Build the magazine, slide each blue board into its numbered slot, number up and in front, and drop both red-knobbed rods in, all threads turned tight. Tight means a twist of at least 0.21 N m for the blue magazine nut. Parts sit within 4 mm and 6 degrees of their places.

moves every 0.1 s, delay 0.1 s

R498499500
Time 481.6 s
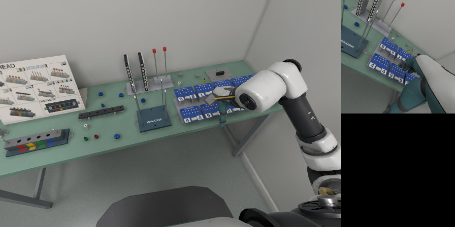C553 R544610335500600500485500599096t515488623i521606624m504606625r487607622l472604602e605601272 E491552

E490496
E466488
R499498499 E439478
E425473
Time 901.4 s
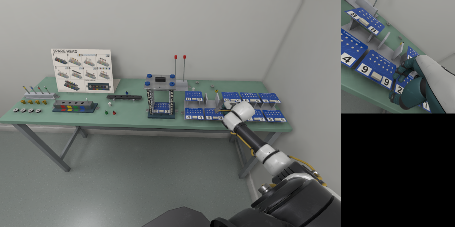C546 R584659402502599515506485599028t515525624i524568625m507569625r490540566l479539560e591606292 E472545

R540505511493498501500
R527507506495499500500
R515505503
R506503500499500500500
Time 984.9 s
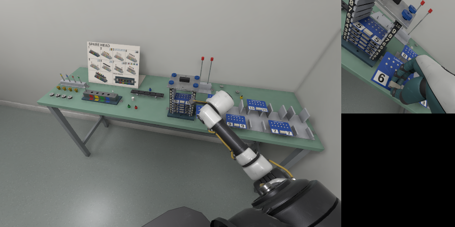C546 R547642383501600505515495599009t515535625i524559626m507559625r490543556l478542551e574621287 E472545

R450502497500502500500
R445503497500502500500
R445503499500502500500
R448503502500502499500t502515495m499492496
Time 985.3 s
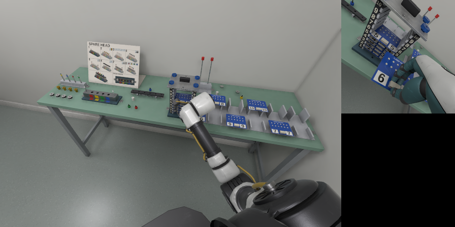C546 R528643382500600505518495598009t515535625i524559626m507559625r490543556l478542551e546629287 E472545

R459502507500502499500
R472501512
R489499518
R500499522
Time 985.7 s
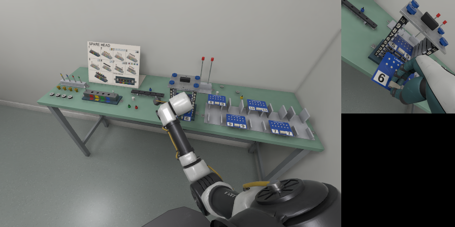C545 R514644386502600505520495598009t515535625i524559626m506559625r490543556l478542551e531627290 E472545

R505497521
R503497515
R501497507
hold
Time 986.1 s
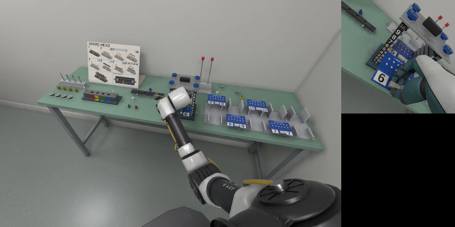C546 R515644394501600505520495598009t515535625i524559626m506559625r490543556l478542551e531624295 E472545

hold
hold
hold
R500499500
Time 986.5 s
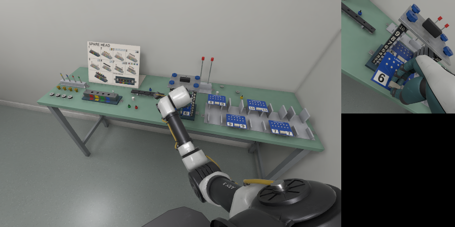C546 R515644394501600505520495598009t515535625i524559626m506559625r490543556l478542551e532624295 E472545

hold
R500498499
hold
hold
hold
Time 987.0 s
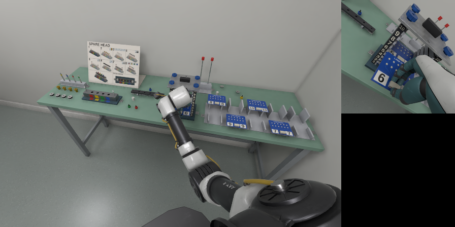C546 R515644394501600505520495598009t515535625i524559626m506559625r490543556l478542551e532624296 E472545

R500498503500501501500
R501498507500502502500
R502497510
R502498511
R503499514503500500500
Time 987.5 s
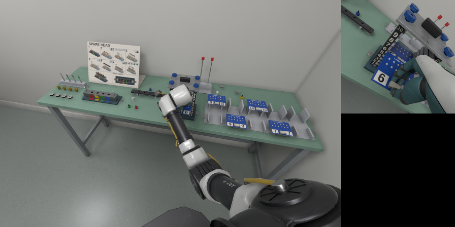C546 R516644397500600505522496597009t515535625i524559626m506559625r490543556l478542551e532622299 E472545

R504501517505500499500
R504501516505500499500
R503500513504500499500
R501499507
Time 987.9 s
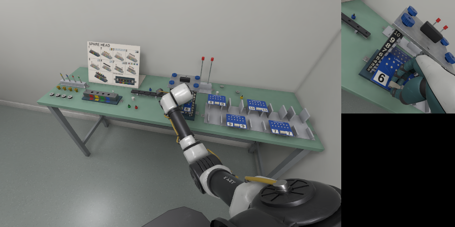C546 R517645404501600510522491597009t515535625i524559626m506559625r490543556l478542551e532621301 E472545

hold
R499498499
hold
hold
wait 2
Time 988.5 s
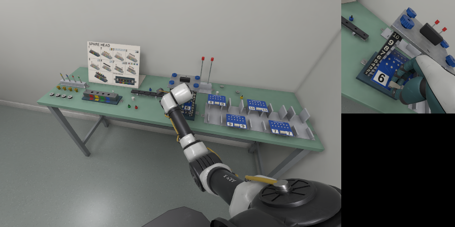C546 R517645406501599511522489597009t515535625i524558626m506559625r490543556l478542551e532620302 E472545

R500497499505500498500t501509497i499495498m500496498
R500496499511499497500t500501500i500499500m500499500
R500495500517499495500t500498500i500502500m500502500
R500494501520500495500t500496500i500504500m500504500
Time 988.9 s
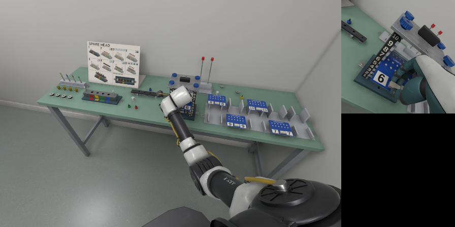C546 R518645407504597523520476595012t515533625i524559626m506560626r490543556l478542551e533623297 E472545

R500495501521500495500t500494500i500506500m500506500r500499502l500499501
R501496502521500495500t500496500i500504500m500504500r500498504l500498504
R501496502521500495500r500496505l501497504
R501496503521500496500t500501499r500498506l501499505
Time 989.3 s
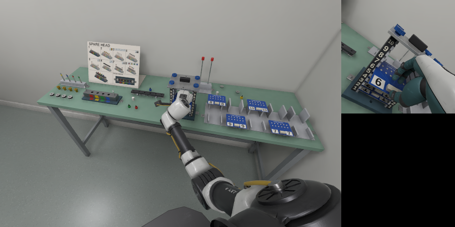C545 R518643409511586550518449584021t515528625i524564626m506565625r490541559l478540554e535628290 E472545

R500496503521500496500r500500504
R501497504521500495500r500501503l500500503
R501498505521500495500r500500502
R501499506521500496500r500500502l500500502
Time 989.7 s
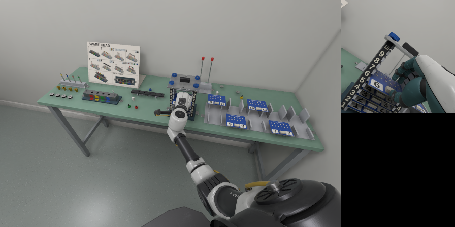C545 R519642412516568571514427567020t515529624i524564626m506565625r490541564l478539558e539629288 E472545

R501499506521499496500r500500502
R501498507520499496500
R501498508515499497500l501500501
R501497508509499499500
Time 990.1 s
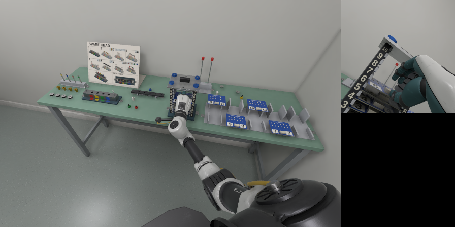C546 R520641416519547586510412546020t515529624i524564626m506565625r490541566l478540559e543627292 E472545

R500497505504499500500
hold
hold
hold
hold
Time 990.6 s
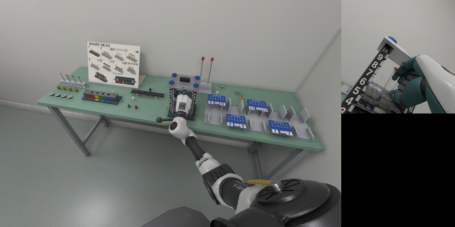C546 R520641417518544588509410543020t515529624i524564626m506565625r490541566l479539560e543626294 E472545

R500498500
R500498501
R500497501
R500498501
hold
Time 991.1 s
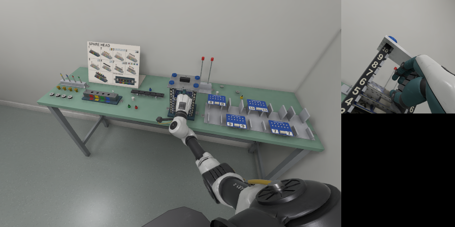C546 R520641418518544588509410543020t515529624i524564626m506565625r490541566l479539560e543625295 E472545

hold
hold
R499497494t500496500i500504500m500504500
R498497489
R495498480499500500500m500503500
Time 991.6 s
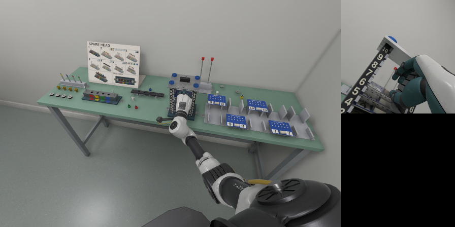C546 R520641416518544588509410543026t515527624i524567626m506567625r490541566l479539560e543626293 E472545

R494498474
R493498470498500500500
R493498470
R494498476499500500500
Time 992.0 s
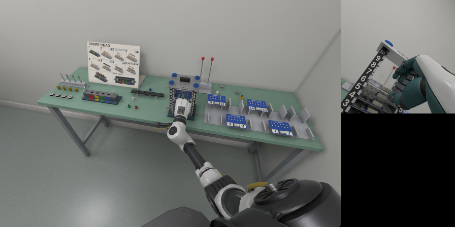C545 R517641406518546587509411545028t515525624i524568626m506568625r490541566l479539560e544631284 E472545

R496499484499500501500
hold
R499498498500500500500
hold
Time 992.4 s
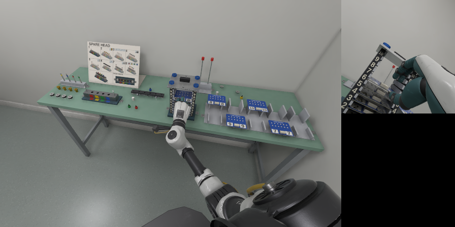C545 R516641402518547586510412546028t515525624i524568626m506568625r490541566l479539560e544632280 E472545

hold
B499498498
B495492492
B489484483
B483476474
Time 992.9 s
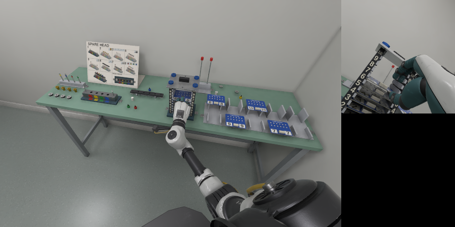C546 R517641402518547586510412546028t515525624i524568626m506568625r490541566l479539560e548632280 E472545

B478471468
B476468465
B477468466
B480472470
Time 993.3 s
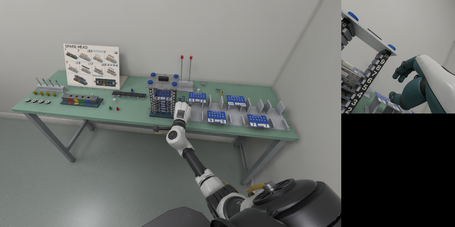C546 R517641402518547586510412546028t515525624i524568626m506568625r490541566l479539560e547632279 E472545

B484478476
B490486483
B496494493
hold
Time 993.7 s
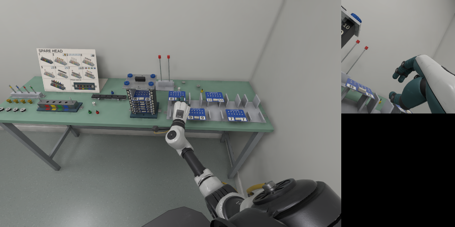C545 R515641402517547587510412546028t515525624i524568626m506568625r490541566l479539560e542632280 E472545

hold
hold
hold
hold
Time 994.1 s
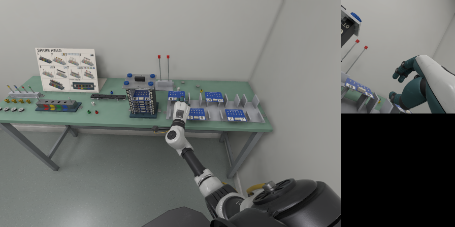C546 R517641402518547586510412546028t515525624i524568626m506568625r490541566l479539560e545632280 E472545

hold
hold
hold
R504499500498500500500
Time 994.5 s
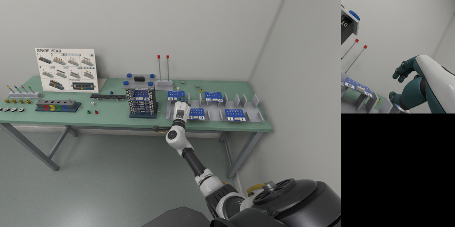C545 R516641402518547586510412546028t515525624i524568626m506568625r490541566l479539560e544632280 E472545

R512500501496500500500
R525502502492499501500
R535503503489499502500
R546503504486499502500
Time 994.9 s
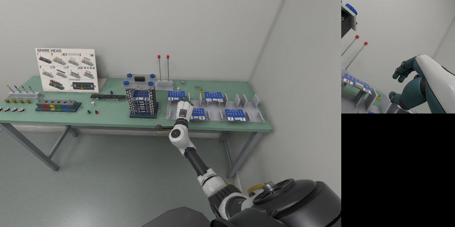C545 R523642403517554583510416553028t515525624i524568626m506568625r490541566l479539560e551632280 E472545

R552504504484498502500
R555505504483498502500
R555505504483498502500
R555506504483498502500
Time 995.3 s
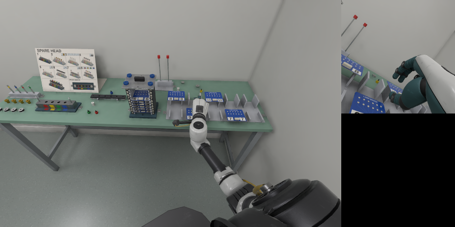C545 R544645405513571569511430570028t515525624i524568626m506568625r490541566l479539560e567628280 E472545

R554506504483498502500
R555507504483498502500
R556507503482498502500
R556509503482498502500
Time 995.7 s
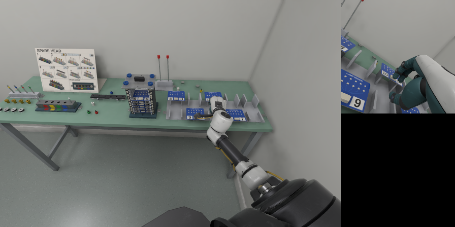C545 R566649406508585551509448585028t515525624i524568626m506568625r490541566l479539560e583618284 E472545

R555510502481497503500
R553512502481497503500
R551513501481497502500
R545516500481497502500
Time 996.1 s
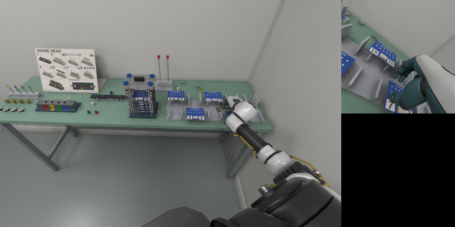C545 R587654407503596528507472596028t515525624i524568626m506568625r490541566l479539560e592606291 E472545

R536516498483497502500
R522513497488498502500
R512509497492498501500
hold
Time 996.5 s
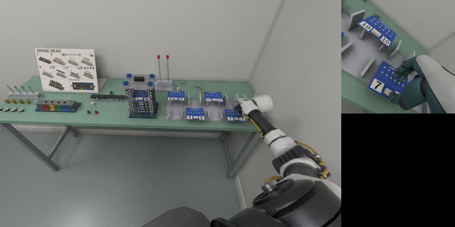C546 R601661406500600508504492600028t515525624i524568626m506568625r490541566l479539560e589602299 E472545

R500500498498500500500
hold
hold
R499501499
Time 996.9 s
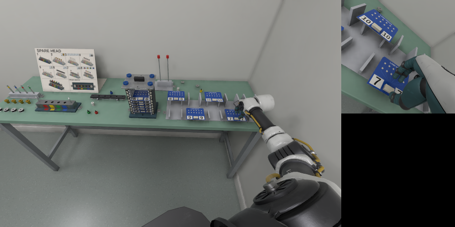C546 R602662405500600505503495600028t515525624i524568626m506568625r490541566l479539560e589602300 E472545

R499505499
R499511498
R499514498500500499500
R499513498
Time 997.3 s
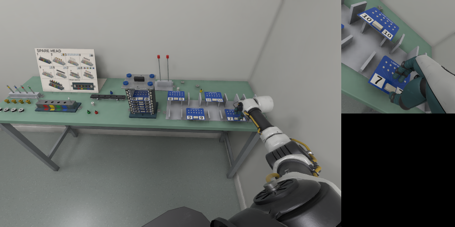C546 R602666405500600505503495600028t515525624i524568626m506568625r490541566l479539560e586603301 E472545

R499509498
R499503499
hold
R499499498
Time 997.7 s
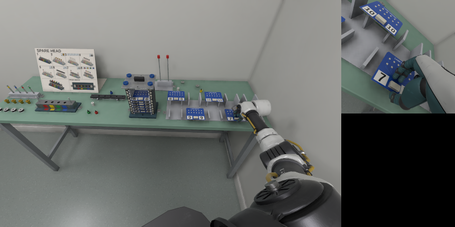C546 R602669405500600505503495600028t515525624i524568625m506568625r490541566l479539560e584604302 E472545

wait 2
Rt500505500i500495500m500495500
hold
Rt500505500i500494500m500495500
Rt500504500i500494500m500495500
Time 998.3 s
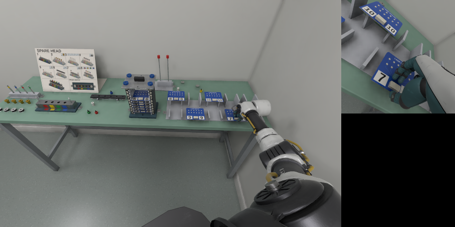C546 R602669406500600505503495600020t515529624i524565626m506564625r490541566l479539560e584604302 E472545

Rt500504500i500494500m500495500
Ri499493499m500495500
Rt500499500i499493499m500495500
Ri500493500m500497500
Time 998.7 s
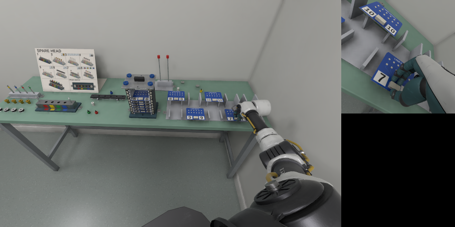C546 R602669406500600505503495600012t515532624i524559626m506559626r490541566l479539560e584604302 E472545

Rt501505499i500498499m500499499
Rt501512497i499498499m500498498r500500498l500500498
Rt502518494i498497497m500496497r500500497
Rt502516495i498495498m499495498l501500497
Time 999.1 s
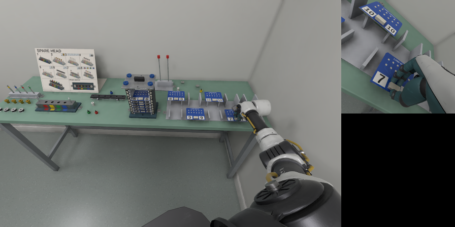C545 R602669406500600505503495600010t515532624i524557626m506558625r490541565l479539559e584604302 E472545

R499497498i499493498m499494498r500500497
R499491498m499493497r500500497l501500498
R498482497l500500498
R496471495r500500497l500500498
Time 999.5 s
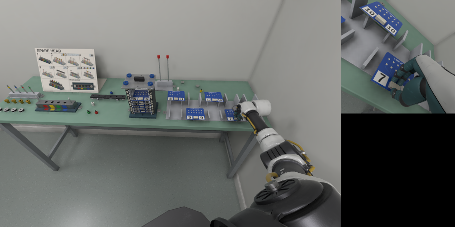C546 R602668405500600505503495600009t515534624i524558626m506558625r490540561l479540556e586604300 E472545

R489465491501501500500
R477465485500502500500i498493497r500501497l500501498
R466470481500502500500
R458472478500503500500
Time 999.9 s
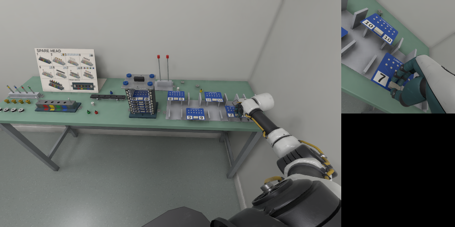C546 R596656401501600505505495600009t515533624i524558626m506558625r490541559l479540553e597599293 E472545

R454476477500505500500r499501498l500501498
R450480476500506500500
R449485476500507501500
R448489476499507501500t501514496r500501499
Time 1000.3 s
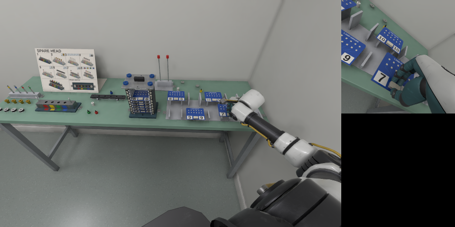C546 R578647392502600506512494599009t515533624i523558625m506558625r490542556l478541551e600599288 E472545

R448490476499507501500
R448491476500506500500
R448491476500506500500
R449491475499506500500
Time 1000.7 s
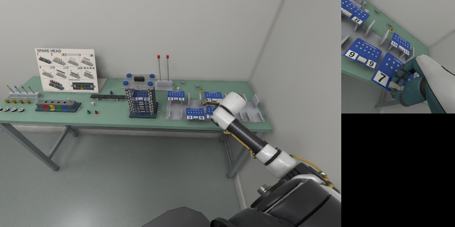C546 R558644383502600506521494598009t514534624i523558625m506558625r490542556l478541551e585615285 E472545

R451489476499505500500
R457489478500504500500
R466490482500503500500
R477493488
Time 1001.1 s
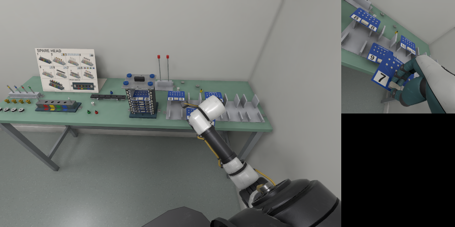C545 R540640374502600505528494596009t514534624i523558625m506558625r490542556l478541551e562629282 E472545

R487496493
hold
hold
hold
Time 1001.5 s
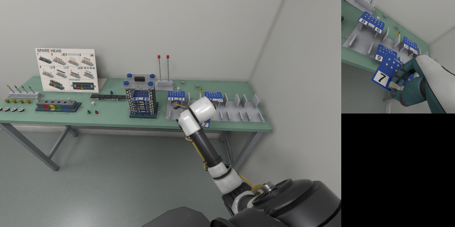C545 R536639371502600505529495596009t514534624i523558625m506558625r490542556l478541551e557630281 E472545

R499498499
B501501501
B506505507
B515513517
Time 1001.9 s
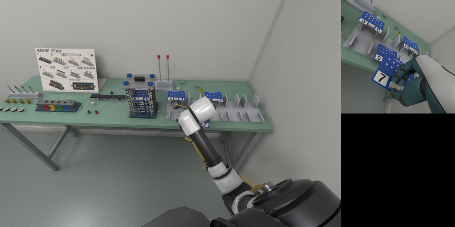C545 R535639371502600505529495596009t514534624i523558625m506558625r490542556l478541551e556630282 E472545

B526522530
B535530540
B540534546
B542537549
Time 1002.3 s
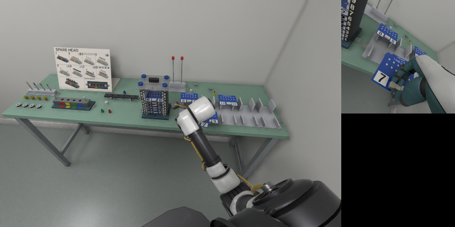C545 R534639372501600505529495596009t514534624i523558625m506558625r490542556l478541551e550630284 E472545

B541536549
B536531542
B528525534
B519517523
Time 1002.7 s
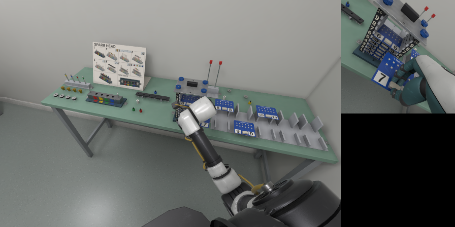C546 R536639371502600505529495596009t514534624i523558625m506558625r490542556l478541551e557630281 E472545

hold
hold
hold
hold
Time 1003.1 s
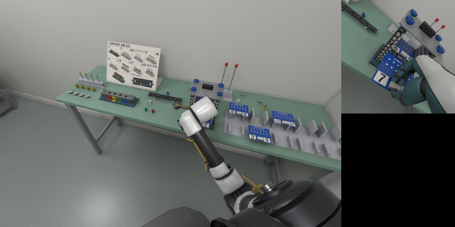C546 R537639371502600505529495596009t514534624i523558625m506558625r490542556l478541551e559630280 E472545

hold
hold
hold
R499499499
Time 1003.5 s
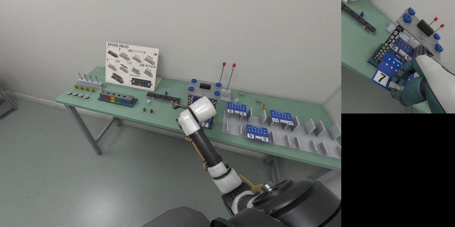C546 R535639371502600505529495596009t514534624i523558625m506558625r490542556l478541551e557630281 E472545

hold
hold
hold
R499499501
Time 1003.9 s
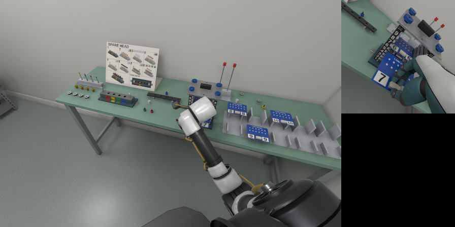C545 R535639371502600505529495596009t514534624i523558625m506558625r490542556l478541551e557630281 E472545

R499499504
R502499511
R505498517
R505497518
